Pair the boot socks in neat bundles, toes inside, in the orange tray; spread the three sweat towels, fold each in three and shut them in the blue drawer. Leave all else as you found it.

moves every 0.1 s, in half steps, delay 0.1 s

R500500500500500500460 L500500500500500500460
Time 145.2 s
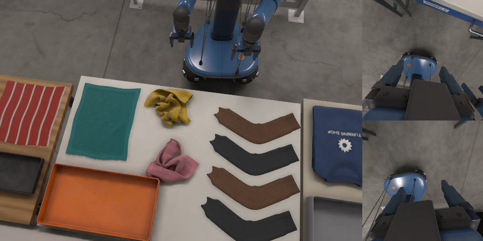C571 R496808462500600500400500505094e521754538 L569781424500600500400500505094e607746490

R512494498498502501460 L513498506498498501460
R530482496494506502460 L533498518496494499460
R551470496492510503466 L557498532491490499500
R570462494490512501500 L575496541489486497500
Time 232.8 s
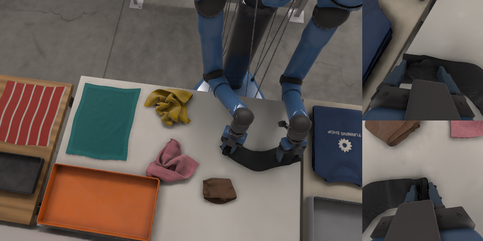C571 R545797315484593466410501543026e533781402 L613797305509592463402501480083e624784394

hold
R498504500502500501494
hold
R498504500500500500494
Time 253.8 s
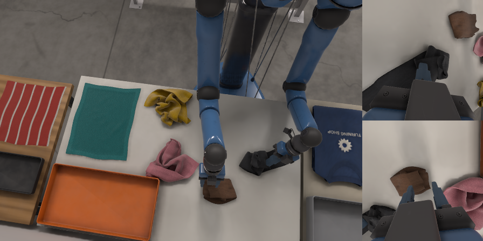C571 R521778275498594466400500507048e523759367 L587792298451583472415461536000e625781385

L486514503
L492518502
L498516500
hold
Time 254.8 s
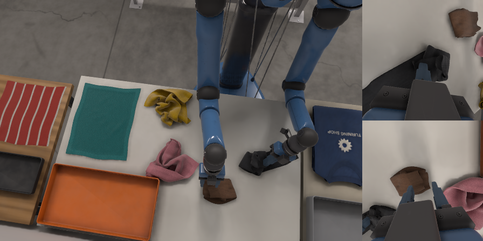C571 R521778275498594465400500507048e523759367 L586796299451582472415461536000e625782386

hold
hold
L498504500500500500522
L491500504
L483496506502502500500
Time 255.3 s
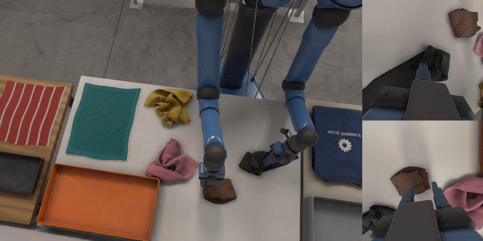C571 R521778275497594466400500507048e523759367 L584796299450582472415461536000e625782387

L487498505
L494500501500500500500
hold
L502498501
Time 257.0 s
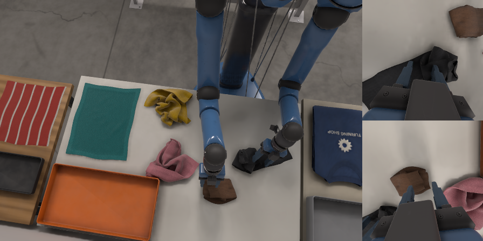C571 R521778275497594466400500507048e523759367 L580795300466588467408476531050e621782387

hold
L492500502499498496540
L486500503498496490540
L483500504497494488540
L482502502499494488540
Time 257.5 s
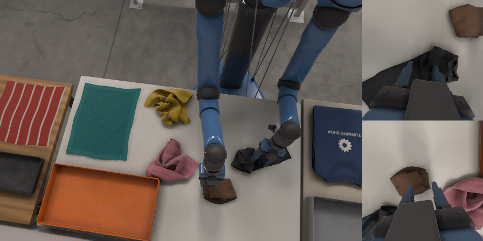C571 R521778275497594466400500507048e523759367 L577795301472589465406481528050e619781387

L484502502499496488540
L486502503497496488531
L491500504
L496498501500498498500
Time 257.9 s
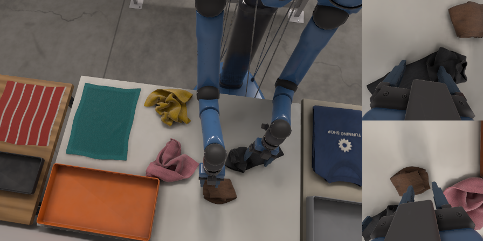C571 R521778275498594466400500507048e523759367 L574796301480591463404489526091e616781387

hold
hold
hold
hold
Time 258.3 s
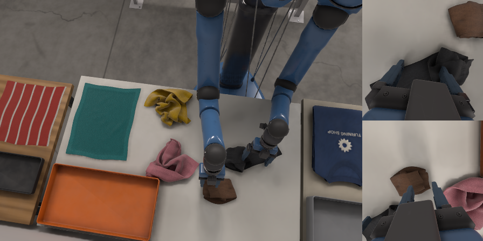C571 R521778275498594466400500507048e523759367 L574796301480591463404489525094e616781387

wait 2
L502482501498498499500
L502464501496494499500
L508456500493486498500
L515456501491482496500
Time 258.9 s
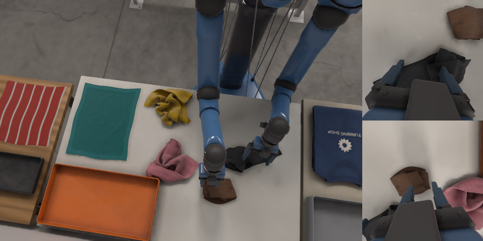C571 R521778275498594466400500507048e523759367 L575791301482590460403490522094e615780386

L510472500493488498500
hold
hold
L500500500
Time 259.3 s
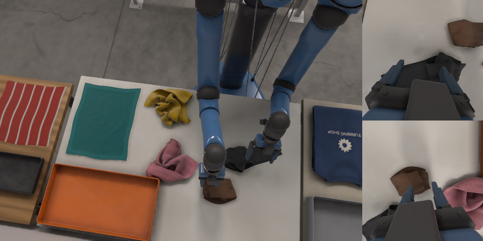C571 R521778275498594466400500507048e523759367 L577786301486588455401492515094e614780386

L504498501500498498460
L532496504499488496460
L562496509499480496460
L577496512499476496500
L579496511499476496461
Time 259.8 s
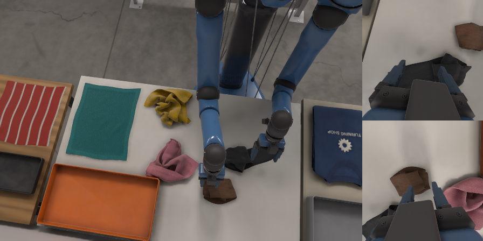C571 R521778275498594466400500507048e523759367 L586785302493588454400495505072e617781388

L575502510501474496500
L571508511505472497500
L568520510510472498500
L562528509512472497500
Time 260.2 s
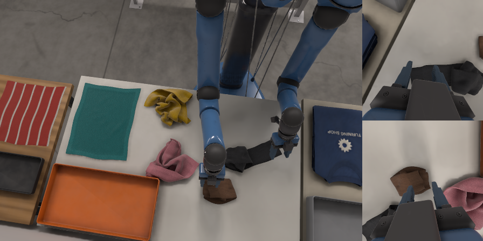C571 R521778275498594466400500507048e523759367 L604787305506590457402498482041e621783391

L548528509510476498500
L531522507506484499500
L516510504
L505502503500498500500
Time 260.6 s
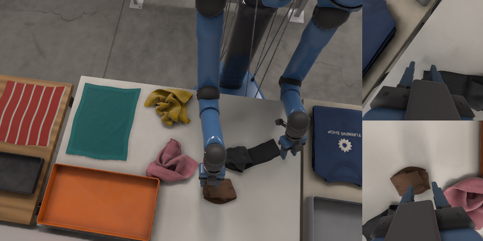C571 R521778275498594466400500507048e523759367 L612792307512592462405500469041e623783392

hold
hold
hold
hold
L489498505500500498494
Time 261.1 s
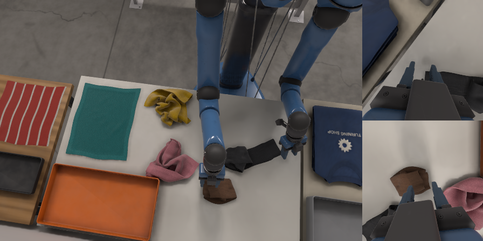C571 R521778275498594466400500507048e523759367 L612792307512592462405500469041e623783392

L478500512
L468502520498498499500
L461504526496498499500
L461512526494498501500
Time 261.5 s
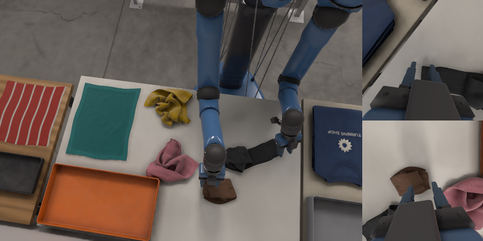C571 R521778275498594466400500507048e523759367 L604793311513591460405500468035e621784395

L465520523495498503500
L475522516497500503500
L486518512497500503500
L495510505
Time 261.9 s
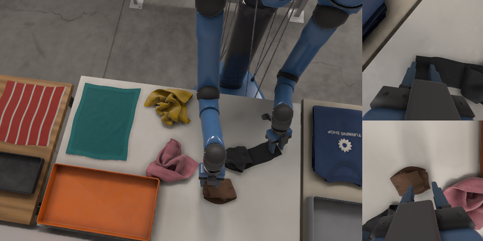C571 R521778275498594466400500507048e523759367 L599797314512590458406497467035e622785401

hold
L500500500
hold
L498500500500500500494
L496500499
L491500496
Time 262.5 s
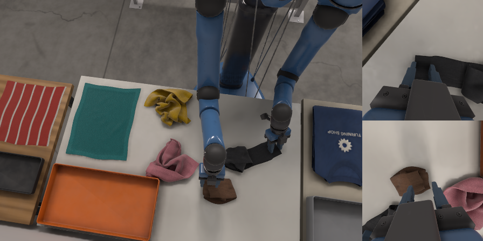C571 R521778275498594466400500507048e523759367 L599797314512590458406497467030e622785401

L488500495
L489500497500502500494
L489500499
L491500498500500500494
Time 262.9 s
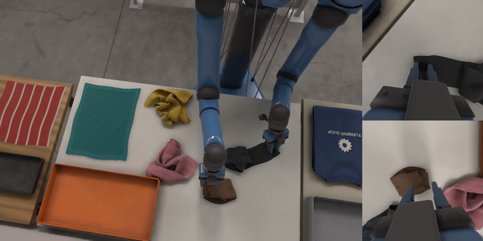C571 R521778275498594466400500507048e523759367 L596797314512590457405497468017e621785400

L495500497
L498500499500500500494
hold
L500500500500500500497
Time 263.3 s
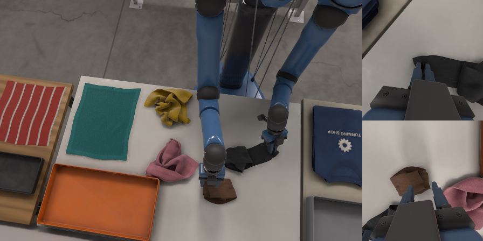C571 R521778275498594466400500507048e523759367 L596797313512590458405497468006e621785399

hold
L500500500500500500497
hold
hold
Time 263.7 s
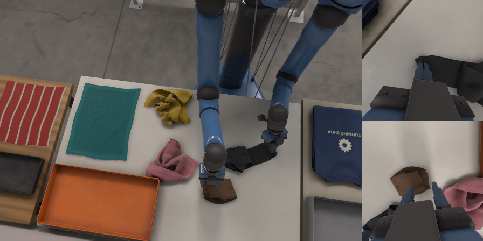C571 R521778275498594466400500507048e523759367 L596797313512590458405497468003e621785399

R494498501 L496488499
R490498500 L490474494497500497500
R482498500 L483462490495500495500
R476498502 L475456490495500495500
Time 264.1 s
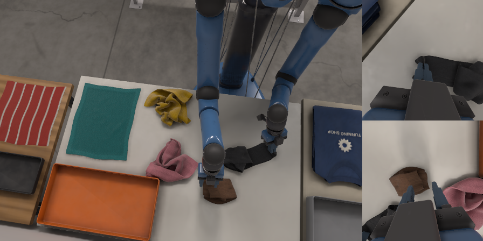C571 R519778275498594466400500507048e522759367 L594792312514589456405498468003e618784396

R472496503 L468456487496502493500
R471496501 L464460486496504493500
R469496501 L459466485499504494500
R469496501 L455470486499504494500
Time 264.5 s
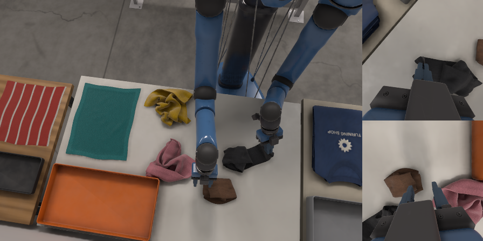C571 R512777276498594466400500507048e519759367 L584783309517587453405503470003e611781389

R469496501 L452474489499504494500
R469496501 L450478490497504495500
R469496501 L448482490497504495500
R470496503 L448488490499506494500
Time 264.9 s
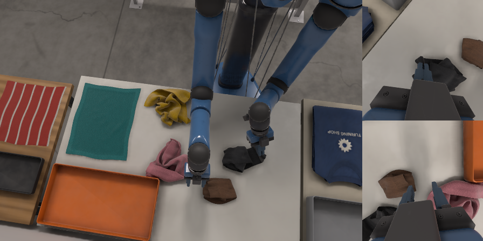C571 R505777276498594466400500507048e515758367 L573778306520585451404507473003e603777384

R470496503 L448498490502506493500
R470496503 L447508493506504492500
R470496503 L449514494508504492500
R474498502 L449518494508504492500
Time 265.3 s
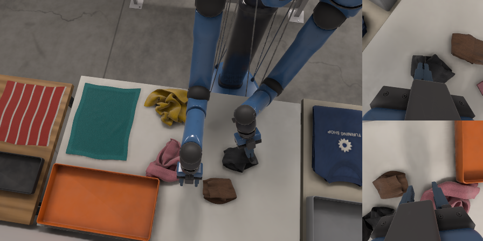C571 R499776277498594466400500507048e512758367 L563780305524586454404513476003e596772381

R482498502 L451522494508504492500
R490498500 L453526495510504491500
R494498501 L460534496510504491500
L464538497511504493500
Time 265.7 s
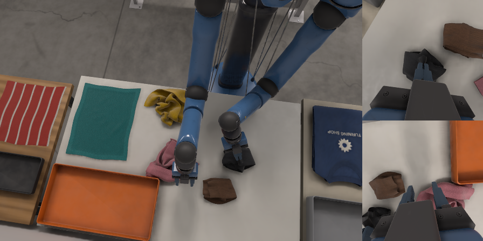C571 R496776277498594466400500507048e511757367 L552787303529587460405523480003e589767377

R500500500 L475532498507504496500
L485522499505502497500
L494510500
L498502500
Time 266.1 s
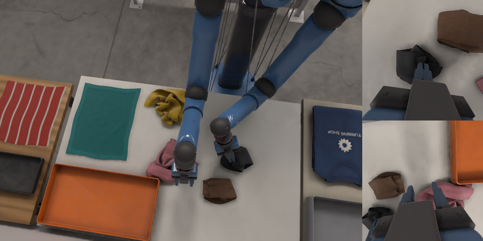C571 R496776277497594466400500507048e511757367 L548791303531588463405526482003e586765376

hold
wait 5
L498500500500502502525
L487498499499508513500
L475498498498512525500
